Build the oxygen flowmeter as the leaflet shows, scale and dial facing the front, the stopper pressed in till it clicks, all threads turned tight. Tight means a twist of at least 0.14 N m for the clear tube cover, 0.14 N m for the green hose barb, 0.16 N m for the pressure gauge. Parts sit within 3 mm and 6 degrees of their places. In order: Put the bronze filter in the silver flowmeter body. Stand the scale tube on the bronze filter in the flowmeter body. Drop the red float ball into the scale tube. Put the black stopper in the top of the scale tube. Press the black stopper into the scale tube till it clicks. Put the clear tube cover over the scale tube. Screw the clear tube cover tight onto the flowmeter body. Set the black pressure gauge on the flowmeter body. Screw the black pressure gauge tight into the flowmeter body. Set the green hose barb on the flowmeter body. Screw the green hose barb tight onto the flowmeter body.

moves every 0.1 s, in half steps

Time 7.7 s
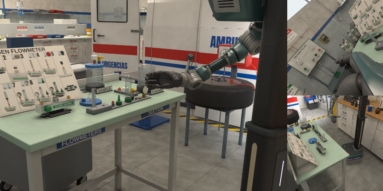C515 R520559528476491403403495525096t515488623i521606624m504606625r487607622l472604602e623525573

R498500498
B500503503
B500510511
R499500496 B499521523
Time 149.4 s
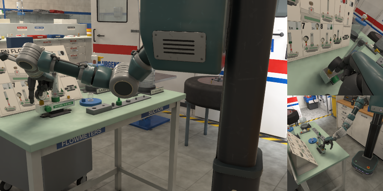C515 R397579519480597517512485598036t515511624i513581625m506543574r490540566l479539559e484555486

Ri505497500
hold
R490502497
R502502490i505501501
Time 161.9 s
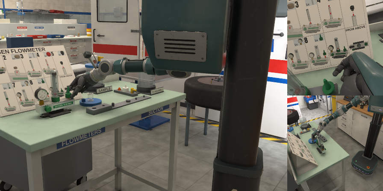C515 R416584561434568467455499589024t506517624i515569626m507543574r490540566l479539559e534544522

R475510439t515509501
R511504457e532512491
R543504468t500501500m499499501
R567506488m499498500
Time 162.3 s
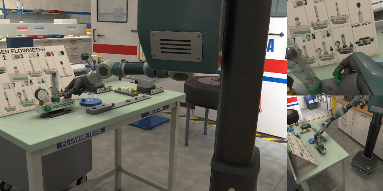C515 R417585554434568467454498589018t517525625i515572626m506545574r490540566l479539559e537546520

R562506520i500501500m500498500
R540504543t499499500i500491499
R511502544i499487498
R482496538i500494499
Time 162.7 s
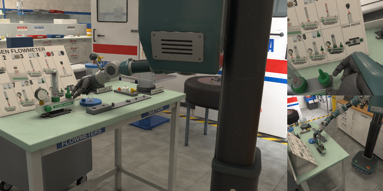C515 R423586562434568468455499589016t515525625i515568625m506543574r490540566l479539559e542542523

R457498516i500499500
R436500484i500501500
R440498458
R454506442t509507500i500501500
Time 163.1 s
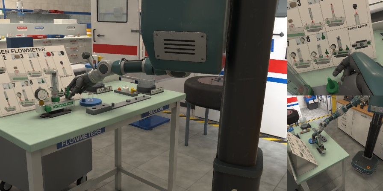C515 R414585559434568467454499589022t512518625i515569625m506543574r490540566l479539559e534544522

R485504451t509512499
R524502459t502504499m500500501
R548502467t499500500
R569506486e561480509
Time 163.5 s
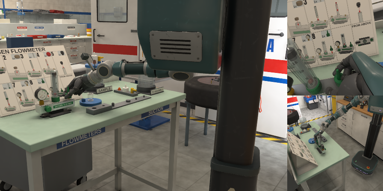C515 R417585554434568467454499589018t516525624i515573626m506544575r490540566l479539559e538546520

R562504520m500497500e548466519
R540504545i499491499m500499500e518462525
R511504544i500486498e489474519
R482498538i500494499m500501500
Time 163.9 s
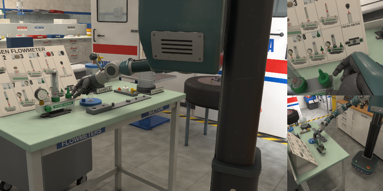C515 R423586562434568468455499589016t515524624i515568625m506543575r490540566l479539559e542540524

R455498513i500499500
R436498484
R441498461i500501500
R456506445t509508500
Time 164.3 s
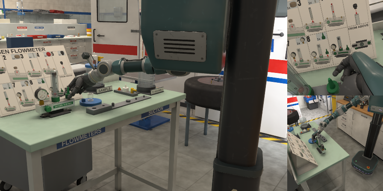C515 R414585559434568467454499589023t512518625i515569625m506544575r490540566l479539559e534543523

R485504451t509512500
R523500457t503504500
R550502467t499500500
R571506489m500495497
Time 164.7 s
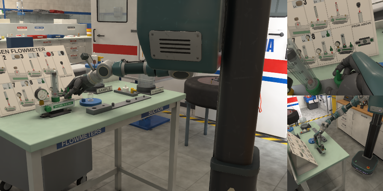C515 R417585554434568467454499589018t516525624i515572626m506545576r490540566l479539559e538545521

R564504516
R540504543i499491499m500499499
R511502544i500486499
R480498539
